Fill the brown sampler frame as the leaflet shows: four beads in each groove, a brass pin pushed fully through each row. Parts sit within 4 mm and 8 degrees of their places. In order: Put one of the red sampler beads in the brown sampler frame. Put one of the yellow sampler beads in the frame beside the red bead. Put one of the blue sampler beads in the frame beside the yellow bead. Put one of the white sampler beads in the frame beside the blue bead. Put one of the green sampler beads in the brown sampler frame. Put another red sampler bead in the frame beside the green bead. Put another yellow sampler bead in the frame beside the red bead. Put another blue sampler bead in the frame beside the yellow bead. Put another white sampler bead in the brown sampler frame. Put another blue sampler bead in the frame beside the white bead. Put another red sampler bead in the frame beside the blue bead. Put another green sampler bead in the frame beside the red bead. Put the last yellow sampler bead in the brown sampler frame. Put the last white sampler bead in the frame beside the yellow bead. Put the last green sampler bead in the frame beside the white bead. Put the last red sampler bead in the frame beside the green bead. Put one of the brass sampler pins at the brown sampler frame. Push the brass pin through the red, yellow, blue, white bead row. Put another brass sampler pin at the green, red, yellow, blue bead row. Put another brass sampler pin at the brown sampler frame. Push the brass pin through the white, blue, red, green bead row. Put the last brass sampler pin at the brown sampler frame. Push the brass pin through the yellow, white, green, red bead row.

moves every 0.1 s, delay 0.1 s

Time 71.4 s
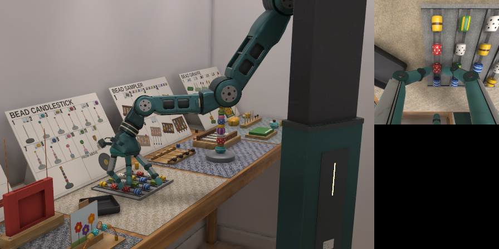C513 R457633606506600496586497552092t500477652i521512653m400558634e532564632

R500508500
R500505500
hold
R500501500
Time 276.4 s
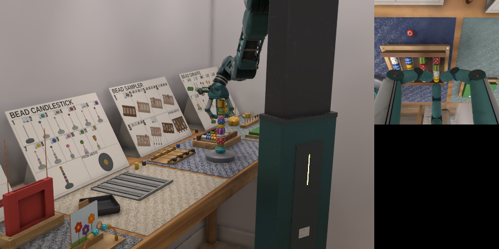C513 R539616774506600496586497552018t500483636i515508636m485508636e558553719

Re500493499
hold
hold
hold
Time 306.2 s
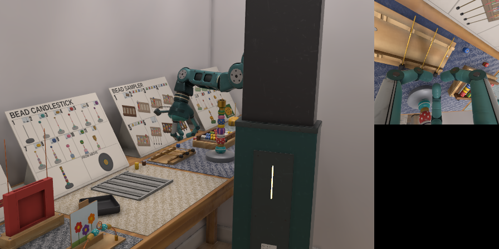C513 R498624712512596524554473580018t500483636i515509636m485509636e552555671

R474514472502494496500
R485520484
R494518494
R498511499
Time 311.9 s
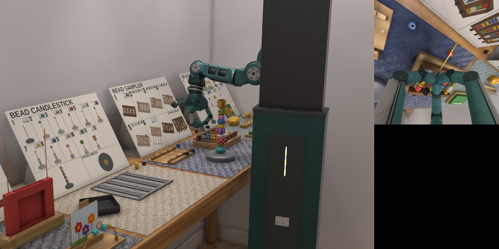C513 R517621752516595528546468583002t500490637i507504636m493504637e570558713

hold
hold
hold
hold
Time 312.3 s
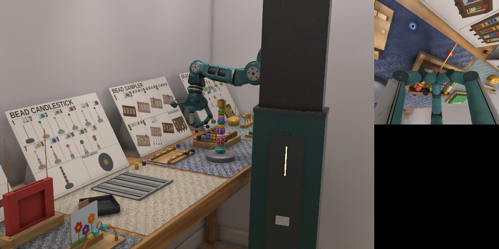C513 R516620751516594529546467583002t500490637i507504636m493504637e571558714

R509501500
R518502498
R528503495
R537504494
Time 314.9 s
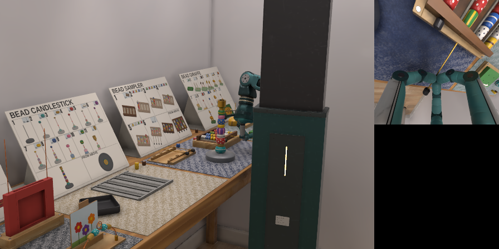C513 R567631736516595528546468583002t500490637i507504636m493504637e611569687

R498504501i496497497m503497497
R500501500i496497497m503497497
Ri496497497m503497497
Ri496497497m503497497
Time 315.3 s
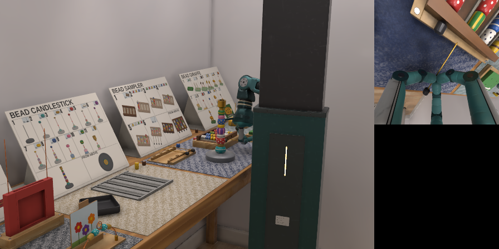C513 R566633737516595529546467583002t500490637i507504636m493504637e611569687

Ri496497497m503497497
Ri496497497m503497497
Ri496497497m503497497
Ri496497497m503496497
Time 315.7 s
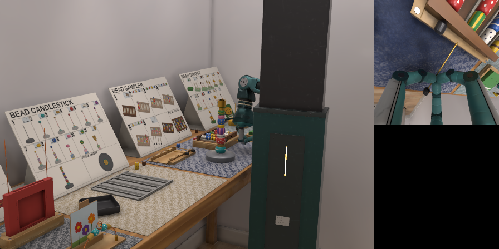C513 R566633737516595528546467583002t500490637i507504636m493504637e611569687

Ri496497497m503496497
R499499501500502501500i496497497m503496496
R498499502501503501500i496497497m503496496
R497500503501502501500i496497497m503496496
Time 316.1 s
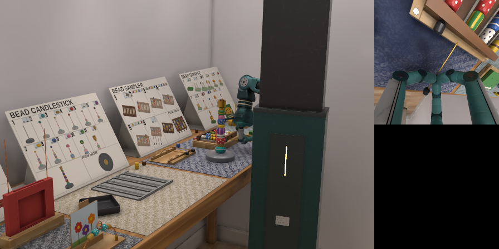C513 R565633737516595529548467581001t500490637i507504636m493504637e611569687

R496500503i496497497m503496496
R495500502i496497497m503496496
R496500502i496497497m503496496
R496500502i496497497m503496496
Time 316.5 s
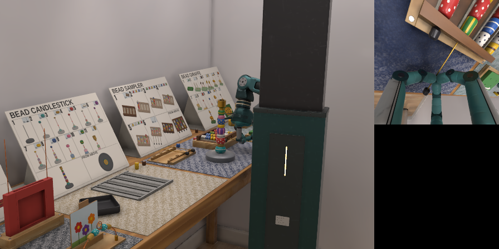C513 R564633738515595529549467581001t500490637i507504636m493504637e610569688

R496499503i496497497m503496496
R495499503i496497497m503496496
R495500503i496497497m503496496
R495500502i496497497m503496496
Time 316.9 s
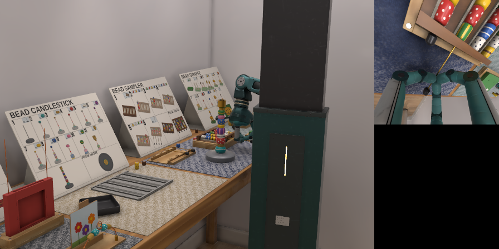C513 R562633739515595529549467581002t500490637i507504636m493504637e608570690

R495500502i496497497m503496496
R495500503i496497497m503496496
R495500503i496497497m503496496
R495500503i496497497m503496496
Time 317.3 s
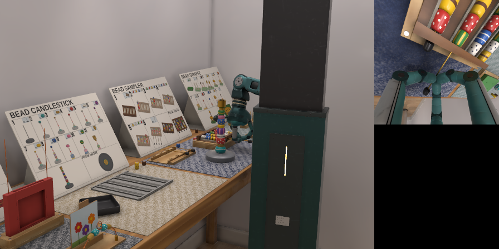C513 R559633740515595529549467581002t500490637i507504636m493504637e607570692

R495500503i496497497m503496496
R495500503i496497497m503496496
R495500502i496497497m503496496
R495500502i496497497m503496496
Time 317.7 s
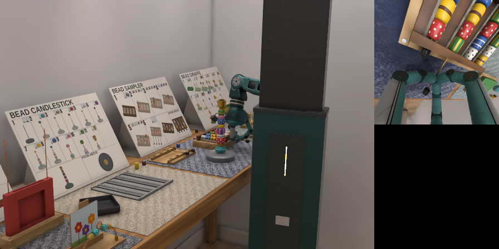C513 R557633742515595529549467581002t500490637i507504636m493504637e605570693

R495500503i496497497m503496496
R495500503i496497497m503496496
R495499503i497497497m503496496
R496500502i497497497m503496496
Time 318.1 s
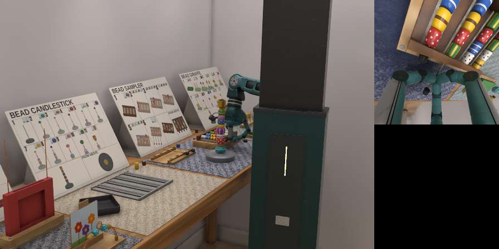C513 R555633743515595529549467581002t500490637i507504636m493504637e603569695

R498500501i497497497m503496496
Ri497497497m503496496
Ri497497497m503496496
Ri497497497m503496496
Rt500502499i498498499m501498498
Rt500500501i499500500m500500501
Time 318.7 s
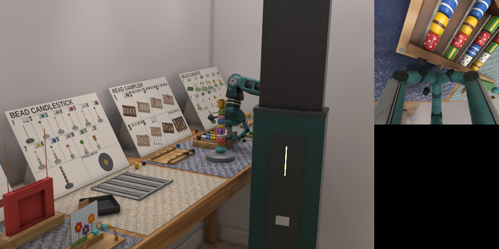C513 R554633743515595529549467581002t500490637i507504636m493504637e602569696

Rt500499500i501501500m499501500
Rt500498500i502501500m498501500
Rt500497499i503502499m498501499
Rt500495500i504503500m495503500
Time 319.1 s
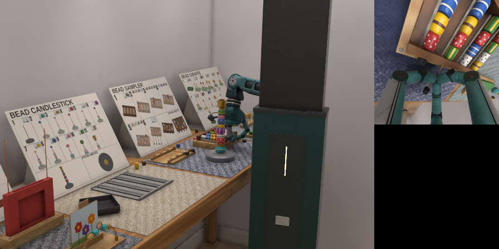C513 R554633743515595529549467581003t500489637i508505636m492505637e602569696

Rt500495500i506503500m494504500
Rm495503500
hold
hold
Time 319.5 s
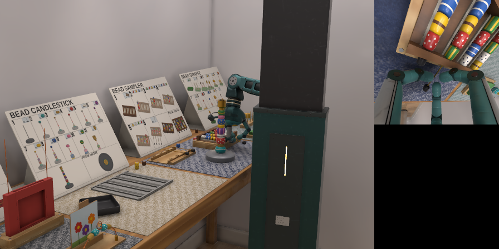C513 R554633743515595529549467581015t500484637i513508636m486508637e602569696

R500498499
R500494498
R501490497
R503488499
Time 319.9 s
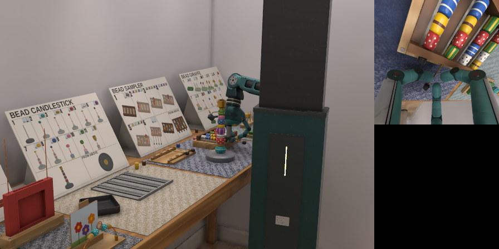C513 R554632743515595529549467581017t500483637i515508636m485508637e602569695

R504490500
hold
hold
hold
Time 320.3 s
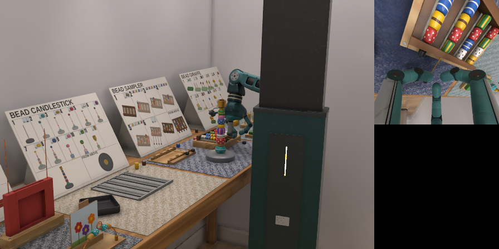C513 R555628742515595529549467581017t500483637i515508636m485508637e603569695

R508502494498506504500t500506500i496498500m505497500
R517504487495511509500
R524505485494512511500i496498500
R526507486495512510500t500505500i496498500m505497500
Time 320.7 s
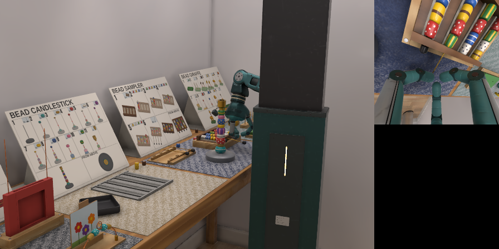C513 R559629740511596524557474578011t500487637i512507636m488507637e607570691

R522512489495512510500t500505500i496498500m505497500
R514517493495512510500t500505500i496498500m505497500
R507519497495513510500t500504500i496497500m504498499
R502518500495513510500i495497500
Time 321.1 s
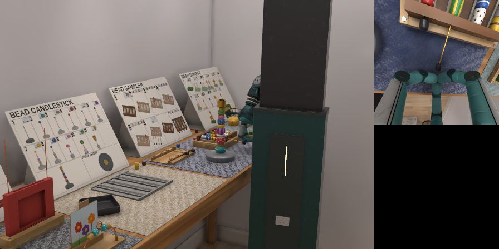C513 R567634734499599515573490567001t500492637i509505637m493504638e613569681

R498512503495512510500t500503498i497498498m505497497
R495505504495511510500t500504497i496498497m506497496
R495500503497507506500
Rt500505497
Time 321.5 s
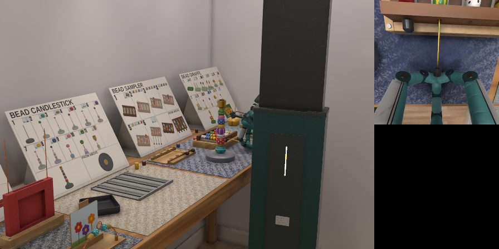C513 R566639735486599509585507552000t500493638i507504637m493504639e611569679

hold
Rt500507495i494496495m509495493
Rt500512490i487492488m516491486
R499499501t500517485i481489481m522487478
